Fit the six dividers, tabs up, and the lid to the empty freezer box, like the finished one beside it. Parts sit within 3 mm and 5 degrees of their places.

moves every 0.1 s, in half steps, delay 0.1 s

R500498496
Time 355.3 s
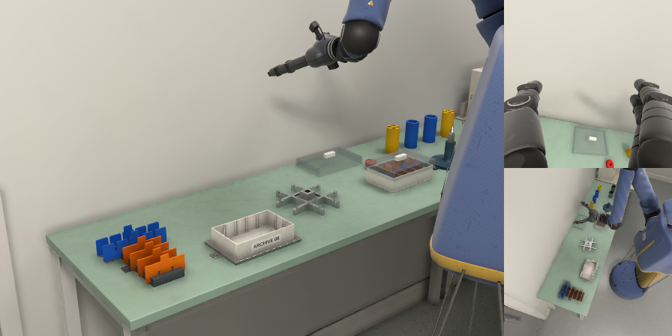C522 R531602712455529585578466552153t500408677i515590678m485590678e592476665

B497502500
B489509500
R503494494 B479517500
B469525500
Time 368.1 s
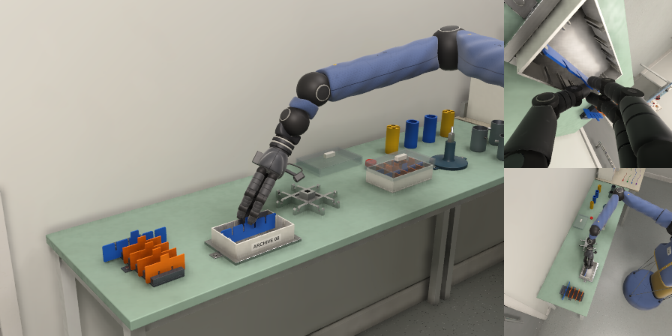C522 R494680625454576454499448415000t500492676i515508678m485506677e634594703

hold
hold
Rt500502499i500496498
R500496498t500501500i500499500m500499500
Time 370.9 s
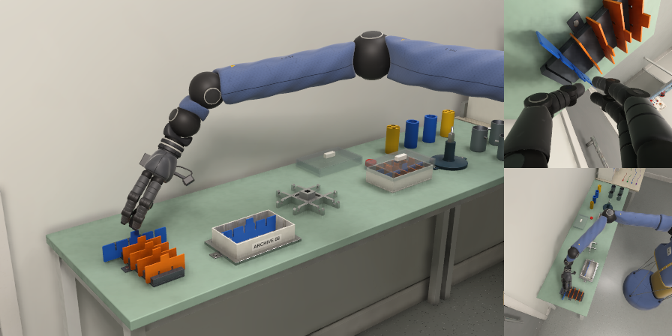C522 R426677608454577455502450413010t500483676i515516678m485515678e575592665

R502512498
R500504496
hold
hold
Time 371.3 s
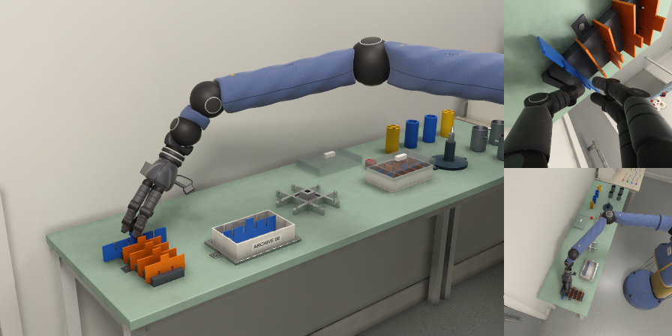C522 R426680607453576455502450413010t500483676i515516678m485515678e574594665

hold
hold
R502498498
R502498500
hold
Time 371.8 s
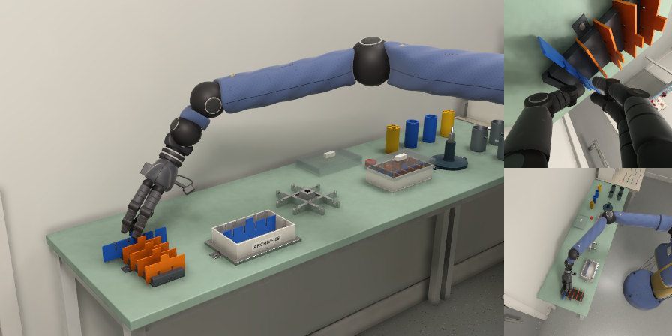C522 R426680608453576455502450413010t500483676i515516678m485515678e575594665

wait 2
R500498496t500504501i500495500m500495500
R498500496
Rt500504500i500495500m500495500
R500498498t500506500i500494500m500494500
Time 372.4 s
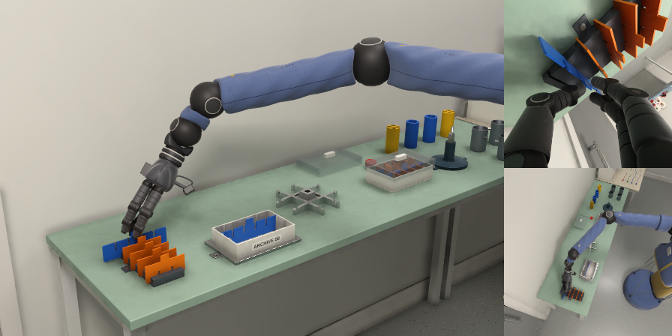C522 R426680608453576455502450413005t500486677i515513678m485512678e574594665

Rt500502499i500498499m500499499
Rt500505498i500496498m500496498
Rt500506497i500495498m500495498
R502496498
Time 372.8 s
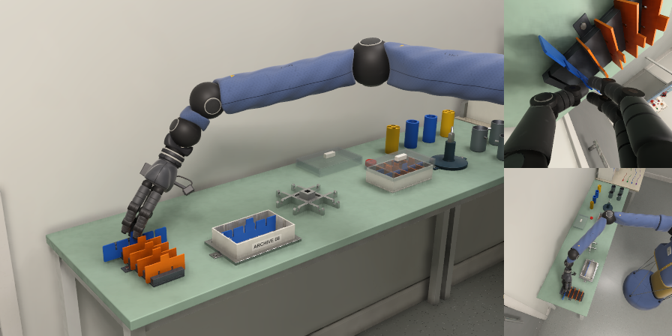C522 R426680608453576455502450413000t500490676i515508677m485508677e574594665

R502486498
R502474498t500504499
R504456496
R514442500
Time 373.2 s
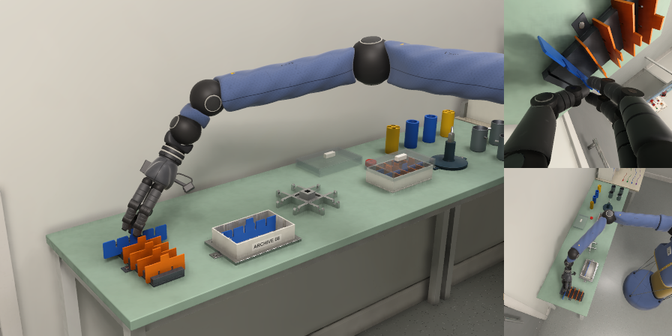C522 R426678608453576455502450413000t500492675i515508678m485505677e575593665

R548432505e536464538
R585434511i500495498e566462563
R611450516e584476575
R623470517498500498500e592494576
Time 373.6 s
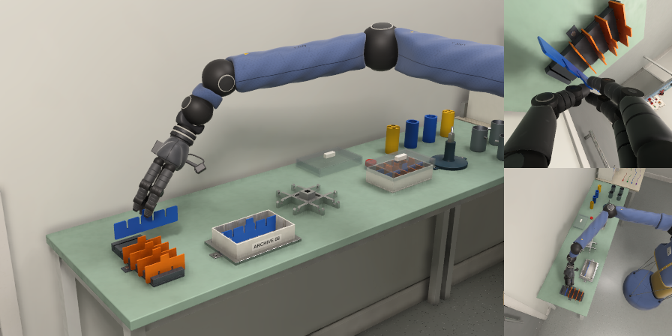C522 R436665610453576456502451413000t500492676i515508678m485505677e584585674

R627482518e599496573
R627486516
R627486516496498496500
R625484516
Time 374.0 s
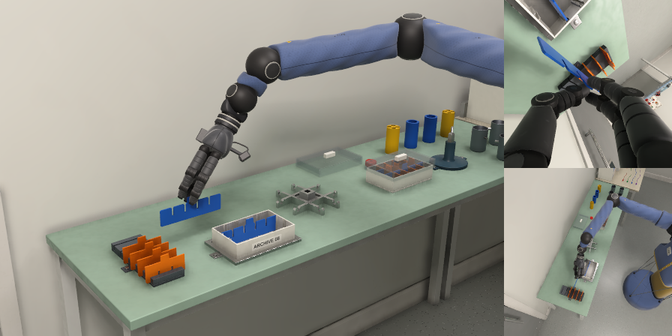C522 R467659614453576456501450413000t500492676i515508678m485505677e612583693

R625496516e603506551
R621508515498500498500e604504545
R595526512e579516531
R564542507
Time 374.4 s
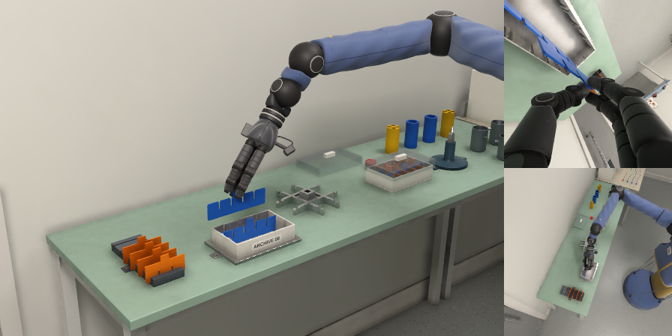C522 R490659617453576455500449414000t500492676i515508678m485505677e630583701

R530542501
R512532499
R504516496
R502502498500500498500
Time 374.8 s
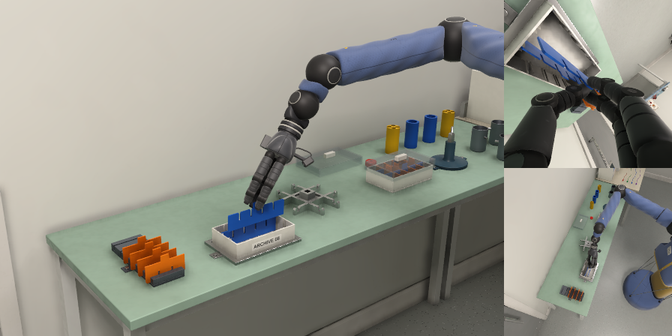C522 R499667619454576455500449414000t500492676i515508678m485505677e637588704

hold
hold
hold
hold
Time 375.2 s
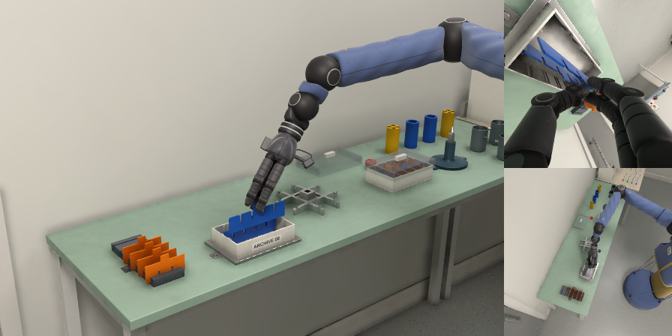C522 R499668619454577455500449414000t500492676i515508678m485505677e637588704

R498498496
hold
hold
R500496496
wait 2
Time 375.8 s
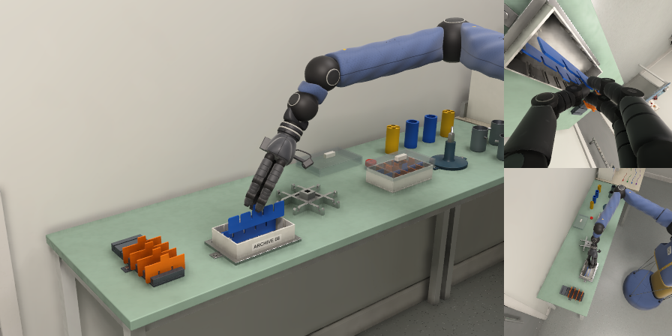C522 R499668619454577455500449414000t500492676i515508678m485505677e636588704

R503500494504500496500
R503504492507502495500
R503506494
R500508496502500498500
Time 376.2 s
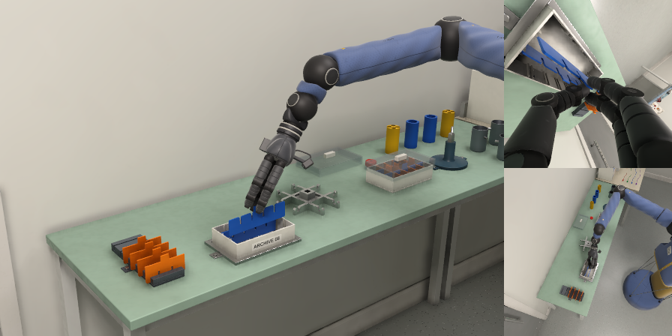C522 R499669618456579457498451413000t500492676i515508678m485505677e634587703

R498506496
R495504493500500500500
R496504496498500502500
R502504498497500506500
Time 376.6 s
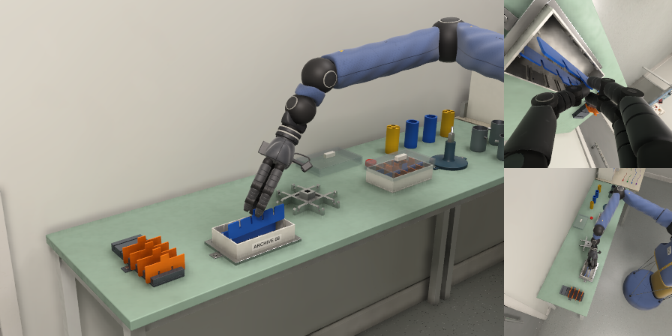C522 R498671617456579457498451413000t500492676i515508678m485505677e633588702

R506508501497500506500
R506516501498500504500
R504522498
R502524498e502512502
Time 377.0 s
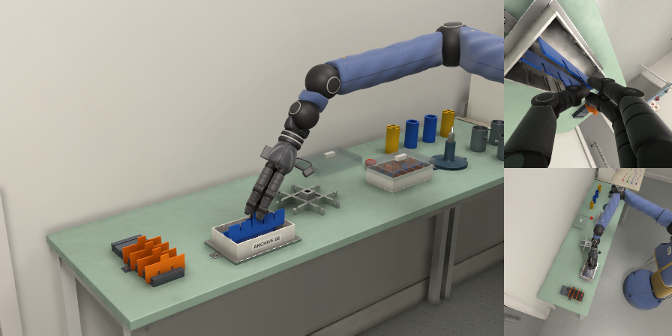C522 R499674618454577456499449414000t500492676i515508678m485505677e636591703

R500522496e498508500
R500520496
R502518498
R502516498
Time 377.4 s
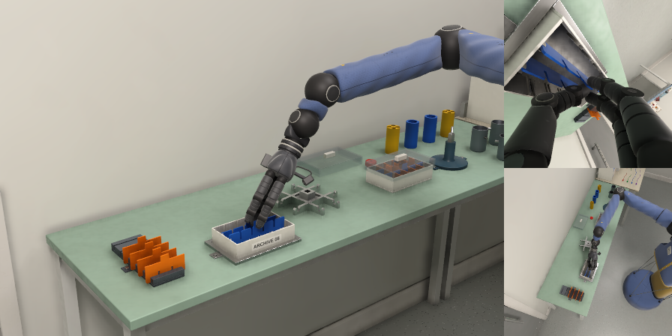C522 R499679618454577455499449414000t500492676i515508678m485505677e635593703

hold
hold
hold
Rt500503499i500496498
R500494498t500501500i500499500m500499500
